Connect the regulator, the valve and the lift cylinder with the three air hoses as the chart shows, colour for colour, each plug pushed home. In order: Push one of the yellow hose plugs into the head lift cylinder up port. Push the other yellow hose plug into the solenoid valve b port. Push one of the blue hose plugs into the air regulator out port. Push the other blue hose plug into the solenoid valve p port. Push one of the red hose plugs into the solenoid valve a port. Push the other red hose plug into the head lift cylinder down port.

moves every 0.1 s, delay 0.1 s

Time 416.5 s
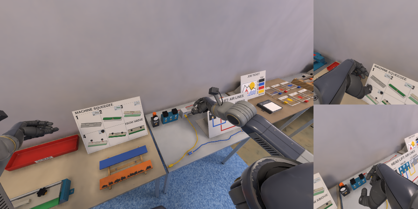C542 R547607358437572529542500591015t517526606i517568608m507544574r490540566l479539560e619593261 L392597321534568565588500453027t515474625i521433625m504433625r488432622l472430609e410631236

R489543477498484494500e500501487
R488543477498484494500e501499490
R488543477498484493500e501497495
R489543477499484493500e501496498
R489543477500484493500e502496501
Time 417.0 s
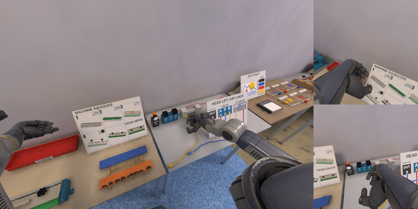C542 R541631345441580508513500599015t517526606i517568608m507544574r490540566l479539560e618594254 L392597321534568565588500453027t515474625i521432625m504433625r488432622l472430609e410631236

R488542477500484493500e502496505
R488542477500485493500e501497509
R488543477501485493500e500499511
R488543477501484494500e499502513
R488542477501484494500e498503515
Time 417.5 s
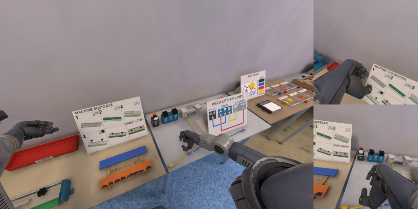C542 R535655333452587492484500599015t517526606i517568608m507544574r490540566l479539560e618593257 L392598321534568565588500453027t515474625i521433625m504433625r488432622l472430609e410631236

R489540478502485494500
R490536480502487494500
R492527485502490496500
R495517490501493498500
R498509495
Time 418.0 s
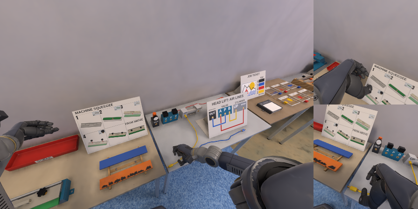C542 R530673322464592484460500592015t517526606i517568608m507544574r490540566l479539560e616597264 L392598321534568565588500453027t515474625i521433625m504433625r488432622l472430609e411631236

hold
hold
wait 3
R499500499
hold
hold
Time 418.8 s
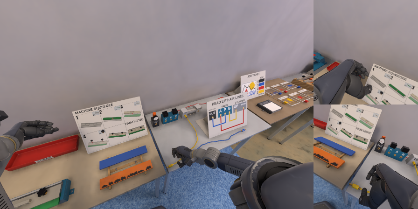C542 R529677321466592483456500590015t517526606i517568608m507544574r490540566l479539560e616597265 L392598321534568565588500453027t515474625i521433625m504433625r488432622l472430609e411631236

hold
R497508498501500499500
R494516496
R490523494
R488527494
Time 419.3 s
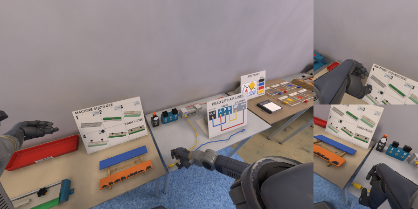C542 R527681320466593484456500590015t517526606i517568608m507544574r490540566l479539560e614601263 L392598321534568565588500453027t515474625i521433625m504433625r488432622l472430609e410631236

R489525495
R492519496
R495512497
R498507498
R500504499
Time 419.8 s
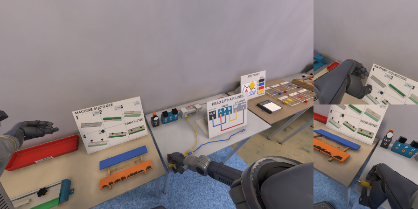C542 R522691318466593484456500590015t517526606i517568608m507544574r490540566l479539560e608611261 L392598321534568565588500453027t515474625i521433625m504433625r488432622l472430609e411631236

hold
hold
Rt500505500i500495500
hold
hold
Ri500495500
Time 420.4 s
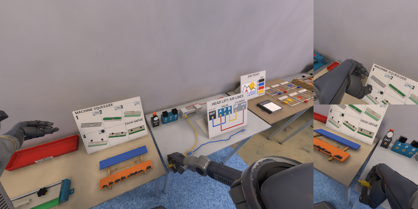C542 R522691318466593484456500590009t517530606i518564608m507544574r490540566l479539560e608611261 L392598321534568565588500453027t515474625i521433625m504433625r488432622l472430609e411631236

Ri501495500
Rt500502500i501495500
Rt500503500i501495500
Rt500499500i500499500
Rt501508496i501492495m500500498r500500499l500500499
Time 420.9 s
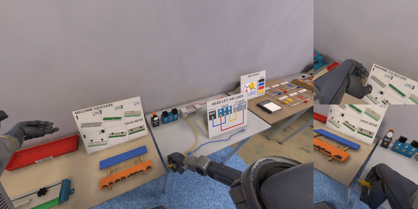C542 R522691318466593484456500590004t517532606i519558608m507544574r490540566l479539560e608611261 L392598321534568565588500453027t515474625i521433625m504433625r488432622l472430609e411631236

Rt502518491i503484489m500500497r500500497l500500497
Rt503521489i504483488m500500497l501500497
Rt502515493i503486492m500500497r500500497l501501497
Rt501510496i502490495m500500497r500500497l501501497
Rt501508496i502491495m500500497
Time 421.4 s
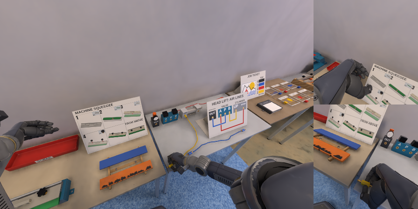C542 R522692318466593484456500590001t518534605i519557607m507544570r490540562l479540556e608611261 L392598321534568565588500453027t515474625i521433625m504433625r488432622l472430609e411631236

Rm500500497r500500497l500500498
Rm500500497l500500498
Rm500500497r500501497l500500498
R501498500
R501492501500501499500m500500497r500501498l500501499
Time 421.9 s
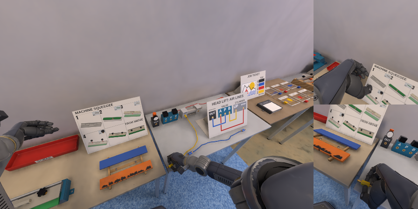C542 R522691318466593484456500590002t518534606i519558607m507544566r490541558l479540553e608611261 L392598321534568565588500453027t515474625i521433625m504433625r488432622l472430609e411631236

R502487505500504499500
R504485510500507500500
R506488516499511499500m500501499r500501499l500501499e496507492
R508493522498516499500e491512495
R509496525497518499500e489513497
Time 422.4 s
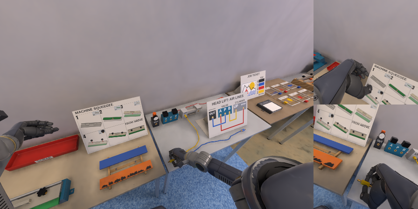C542 R524685324466593487469502595002t518534606i519558607m507544563r490542557l478541551e607613257 L392597321534568565588500453027t515474625i521433625m504433625r488432622l472430609e410631237

R510498526497518499500e489511502
R509499525497518499500e491509508
R509498525498519499500e491510510
R509498526498519499500r500501499e486514506
R509498526498518500500t501509495i502489494
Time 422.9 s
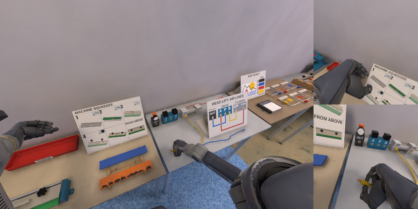C542 R529683339464593494504508600002t518534606i519558607m507545562r490542556l478542551e602619259 L392597321534568565588500453027t515474625i521433625m504433625r488432622l472430609e410631236

R509498525498518500500t500508496i501490495
R509498525498518500500
R509498525498518500500t501508496
R509498526498518500500
R509498525497518500500
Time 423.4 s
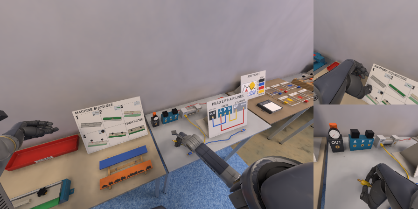C542 R534682353463593502537513592002t518534606i518558608m507545562r490543556l478542551e590629261 L392597321534568565588500453027t515474625i521433625m504433625r488432622l472430609e410631236

R509498525497518501500t501511494i503488493
R509498525498519501500t501508495i502490494
R509498525499519501500
R509498525499518501500
R509498526498518501500t501508496
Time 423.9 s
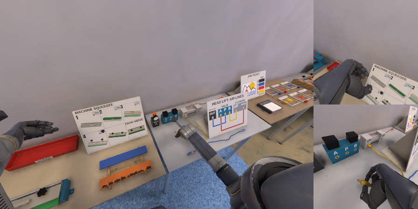C542 R539680368463592511566518573002t518534605i519558607m507545562r490543556l478542551e580632272 L392597321534568565588500453027t515474625i521433625m504433625r488432622l472430609e411631236

R509497526498518502500
R509497525499518502500
R509498525499518502500
R509498526499518502500e493485533
R507501524499516502500e492484531
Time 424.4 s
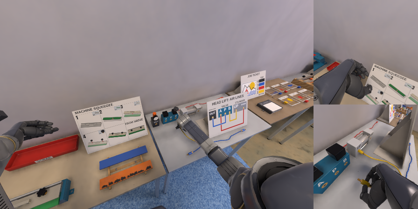C542 R544679383465591520586523546002t519534605i518558607m507545562r490543556l478542551e577627288 L392597321534568565588500453027t515474625i521433625m504433625r488432622l472430609e411631236

R505507522499513502500
R503512518499509501500
R501513511500505500500t500510495i502488493
R500510505t501513493i503486491
Rt501512493
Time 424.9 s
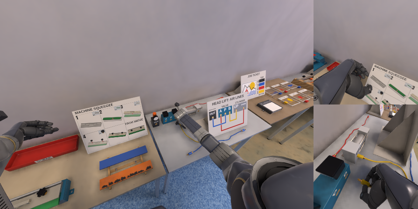C542 R546684392467591524592526529002t518534605i518558607m507545562r490543556l478542551e571621300 L392598321534568565588500453027t515474625i521433625m504433625r488432622l472430609e411631236

Rt500507496i502490494
hold
hold
L500501499
R500501501499500500500
R498501504498500499500
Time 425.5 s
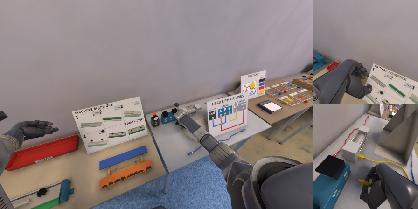C542 R546684393467591525592526529002t518534605i518558607m507545562r490543556l478542551e570621301 L392598321534568565588500453027t515474625i521433625m504433625r488432622l472430609e411631236

R496501507496499499500
R495501510493499498500
R495499511493499498500
R495499509495498498500t500509496i502489493
R498500505497499499500t500507496i502490494
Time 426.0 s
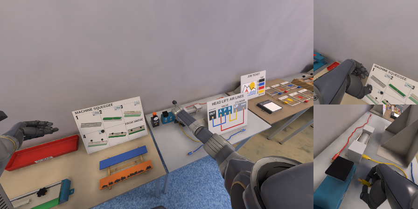C542 R543684397469594516592526528002t518534605i518558607m507545562r490543556l478542551e564615309 L392598321534568565588500453027t515474625i521433625m504433625r488432622l472430609e411631236

hold
hold
hold
hold
hold
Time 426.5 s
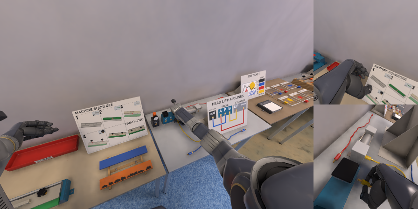C542 R543684398470594513592526528002t518534605i518558607m507545562r490543556l478542551e562613312 L392598321534568565588500453027t515474625i521433625m504433625r488432622l472430609e411631236

hold
R500500499
R499500500
R498500502
R498500503
R499500503
R499500502
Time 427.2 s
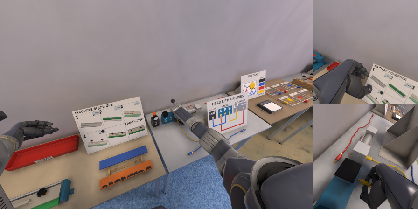C542 R542684399470594513592526528002t518534605i518558607m507545562r490543556l478542551e560612313 L392598321534568565588500453027t515474625i521433625m504433625r488432622l472430609e411631236

R499500502
R500500502
R500500502
R499500502t500508496i502488493
R500500502
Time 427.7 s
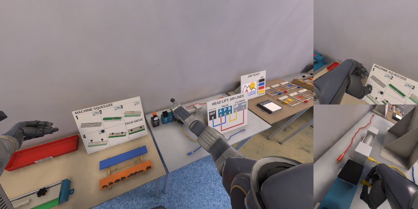C542 R542684401470594513592526528002t518534605i518558607m507545562r490543556l478542551e559611314 L392598321534568565588500453027t515474625i521433625m504433625r488432622l472430609e411631236

R500500503t501511494i503486491
R500500503t502513493i504484490
Rt502516491i504482488
R499499502t503518490i504481486
Rt504520488i505479484
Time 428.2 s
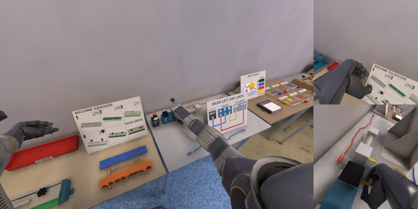C542 R542684402470594513592526528002t516535605i518558607m507545562r490543556l478542551e557610315 L392598321534568565588500453027t515474625i521433625m504433625r488432622l472430609e411631236

hold
Ri504479485
R498499504
R497499507
R496498508500500500500
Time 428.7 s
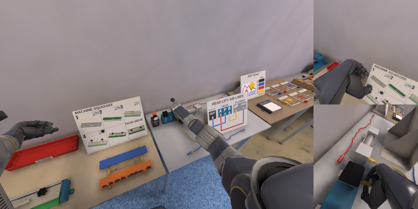C542 R542685402470595513592526528001t516535605i519558607m507545562r490543556l478542551e557610316 L392597321534568565588500453027t515474625i521433625m504433625r488432622l472430609e411631236

R496498508500501500500
R495498508500502500500
R495497508500503500500
R494497508500503500500
R494496508500503500500
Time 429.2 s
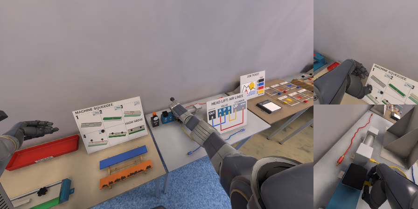C541 R541685404471595512594526524001t514536605i519558607m507545562r490543556l478542551e550606320 L392597322534568565588501453027t515474625i521433625m504433625r488432622l472430609e410631237

R494496507500502500500
R494495507500502500500
hold
R495497507502497501500
R495497507503495501500
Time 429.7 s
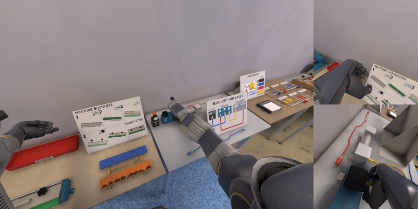C541 R541685404472595512595526517001t513536605i519558607m507545562r490543556l478542551e545602322 L392597322534568565588500453027t515474625i521433625m504433625r488432622l472430609e410631237

R495498507502495500500
hold
R494497507501500501500
hold
hold
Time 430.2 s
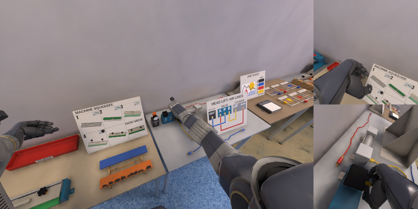C541 R541685405471595513594526521000t513536605i519558607m507545562r490543556l478542551e548604321 L392597322534568565588501453027t515474625i521433625m504433625r488432622l472430609e410631237

hold
R494497507501499500500
R494496508500501500500
R494495507500503500500
hold
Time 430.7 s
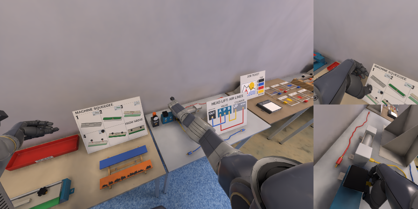C541 R541685405472595512595526518000t513536605i519558607m507545562r490543556l478542551e546603322 L392597322534568565588501453027t515474625i521433625m504433625r488432622l472430609e410631237

R494495507501500500500
hold
hold
hold
R494495506501500500500
R494494506
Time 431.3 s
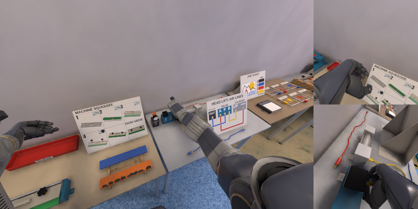C541 R541684405473595513596525515000t513536605i519558607m507545562r490543556l478542551e544602322 L392597322534568565588500453027t515474625i521433625m504433625r488432622l472430609e410631237

hold
R494495506
hold
hold
hold
R494494505501499501500
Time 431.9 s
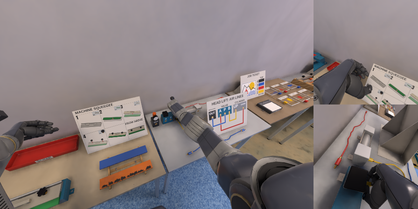C542 R541684404473595513596525514000t513536605i519558607m507545562r490543556l478542551e544601322 L392597321534568565588501453027t515474625i521433625m504433625r488432622l472430609e410631237

hold
R494495505501499500500
hold
hold
R495496506505497501500
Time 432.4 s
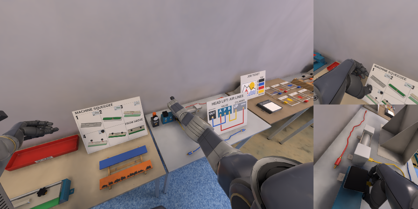C542 R541684404473595513596525514000t513536605i519558607m507545562r490543556l478542551e544602321 L392597321534568565588500453027t515474625i521433625m504433625r488432622l472430609e410631237

R495496506508495501500
R496496505509494502500
R496496505509495502500
R496496505506496501500
R495496505503498501500
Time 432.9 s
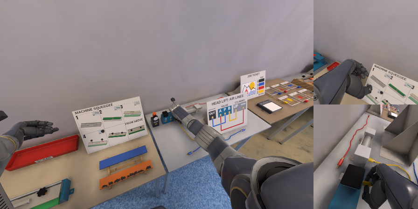C542 R541684404470593522594525522001t514536605i519558607m507545562r490543556l478542551e555610316 L392597321534568565588500453027t515474625i521433625m504433625r488432622l472430609e410631236

hold
hold
R495496506
R495496507504499501500
R494496509506500501500
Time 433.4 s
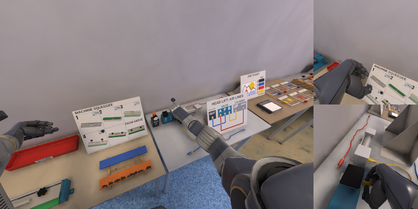C542 R541684404470593522594525523001t514536605i519558607m507545562r490543556l478542551e557611315 L392597321534568565588500453027t515474625i521433625m504433625r488432622l472430609e410631237

R494496510506500501500
R494496510505500501500
R494495509503501501500
R494494509502502501500
R494494509501502500500
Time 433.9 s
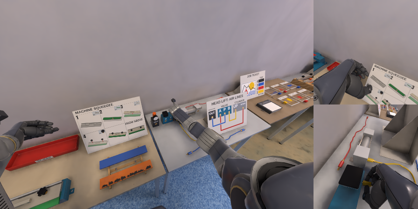C541 R541684406470591529595525521000t513536605i519558607m507545562r490543556l478542551e557612314 L392597322534568565588501453027t515474625i521433625m504433625r488432622l472430609e410631237

R494494509501501500500
R494494509501499500500
R494495509502496501500
R495496509503495501500
R495496508503495501500
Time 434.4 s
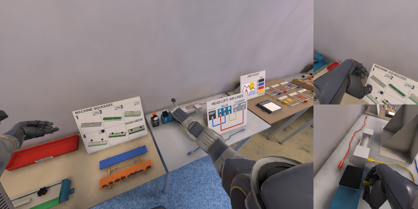C541 R541684406470591529595525520000t512536605i519558607m507545562r490543556l478542551e557612315 L392597322534568565588500453027t515474625i521433625m504433625r488432622l472430609e410631237

R494496508501498500500
R494495508
hold
R494495508502499501500
hold
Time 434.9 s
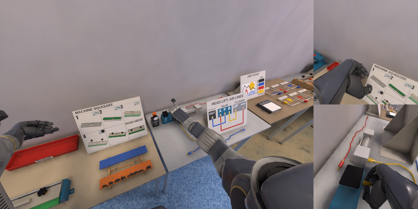C542 R541684405470591529594525521000t512536605i519558607m507545562r490543556l478542551e557612314 L392597322534568565588500453027t515474625i521433625m504433625r488432622l472430609e410631237

hold
R494495508501499500500
R494495509501501500500
R493494509500503500500
R493493509500503500500
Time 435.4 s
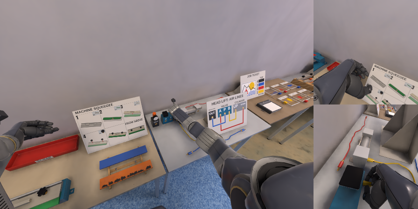C541 R541684406470591529595525519000t512536605i519558607m507545562r490543556l478542551e557612315 L392597322534568565588501453027t515474625i521433625m504433625r488432622l472430609e410631237

R493493509501502500500
R494495509501499500500
R495496508502495501500
R495496509503494501500
R495497509503495501500
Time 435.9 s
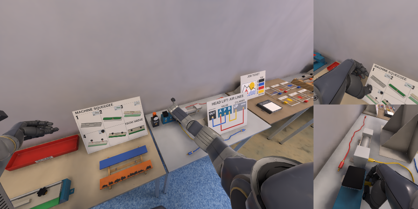C541 R540684406470591529595525518000t513536605i519558607m507545562r490543556l478542551e555611316 L392597321534568565588500453027t515474625i521433625m504433625r488432622l472430609e410631237

R495496509502498501500
R494495510501500500500
hold
hold
R498499501501499500500
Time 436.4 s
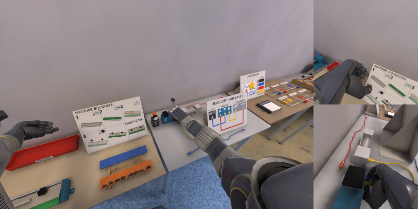C541 R540684407471591529595525519000t512536605i519558607m507545562r490543556l478542551e555611316 L392597322534568565588500453027t515474625i521433625m504433625r488432622l472430609e410631237

R497496501501499501500
R498495500
R498495498
R498495497
R498495498501499500500
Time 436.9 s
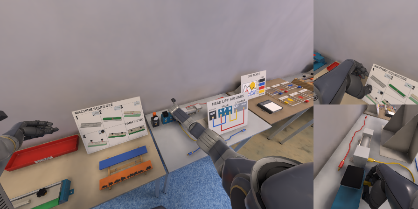C542 R541684404470591529595525519001t514536605i519558607m507545562r490543556l478542551e558613312 L392598321534568564588500453027t515474625i521433625m504433625r488432622l472430609e410631235

Rt505520487i504479485
R498496499
R500499498500500500500
hold
hold
hold
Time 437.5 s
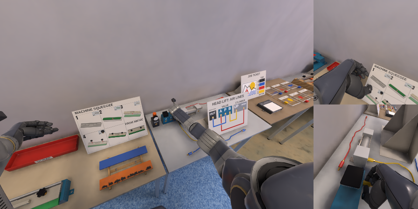C542 R541684404470591529595525519001t515536605i519558608m507545562r490543556l478542551e559613312 L392598321534568565588500453027t515474625i521433625m504433625r488432622l472430609e411631235

R500500498
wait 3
Ri504480486
Rt502510495i502489494
Rt500499500i500499500
Rt500498500i500501500
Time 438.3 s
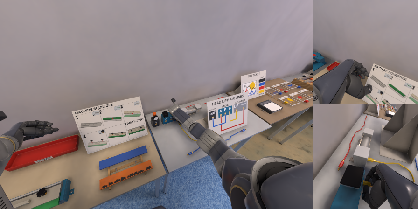C542 R541684404470591529595525519001t515535606i519558608m507545562r490543556l478542551e558613312 L392598321534568565588500453027t515474625i521433625m504433625r488432622l472430609e411631235

Rt500497499i499502499
Rt500496500i500503499
Rt500494500i499506499m500499503r500498502l500499502
Rt502496501i499506500m500499506r500499503l500499503
Ri499503500m500500507r500498507l501498506
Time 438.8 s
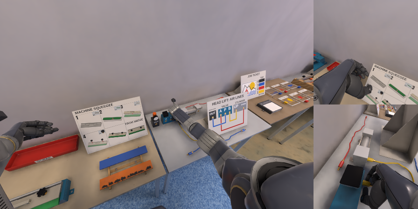C542 R541684404470591529595525519011t515529606i518565607m507544564r490542557l478541552e558613312 L392598321534568565588500453027t515474625i521433625m504433625r488432622l472430609e411631236

Rm500500506l501499504
Rt501500500m500500506l500500503
Rr500500502l500500502
Rr500500502
Rr500500502
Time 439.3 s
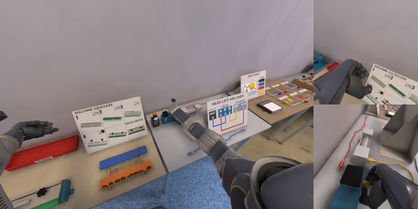C542 R541684404470591529595525519012t517528606i517566608m507544574r490540564l478540558e558613312 L392598321534568565588500453027t515474625i521433625m504433625r488432622l472430609e411631236

Rr500500502l500500501
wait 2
R501496499l501499501
R502491497
R503484495
R505477493
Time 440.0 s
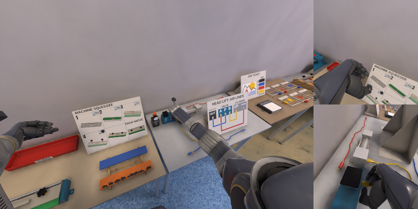C542 R541681404470591529595525519012t517528606i517566608m507544574r490540566l479539560e560613312 L392598321534568565588500453027t515474625i521433625m504433625r488432622l472430609e411631236

R504475493
R503477494
R501484496
hold
R500499499
